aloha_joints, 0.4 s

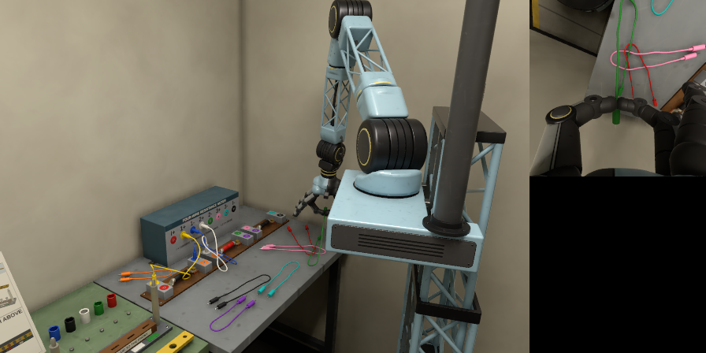R joints 67 48 0 124 52 -1 -122, 275 -507 154, 5 -14 -99, 100 6 4, 0, tips 0 -13 158, 30 110 168, 0 8 161, -30 110 168. Torso joints 736. Base. Camera 78 1042 832, 26 -91 -32, -96 -28 1
[1.174, 0.839, 0.008, 2.160, 0.909, -0.017, -2.134, 0.00, 0.000, -0.013, 0.158, 0.030, 0.110, 0.168, 0.000, 0.008, 0.161, -0.030, 0.110, 0.168, 0.736, 0.000, 0.000, 0.000]

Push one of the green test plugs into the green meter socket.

[0.931, 0.682, -0.195, 2.237, 0.843, 0.131, -2.286, 0.00, 0.000, -0.001, 0.150, 0.030, 0.107, 0.170, 0.000, -0.012, 0.148, -0.030, 0.108, 0.169, 0.736, 0.000, 0.000, 0.000]
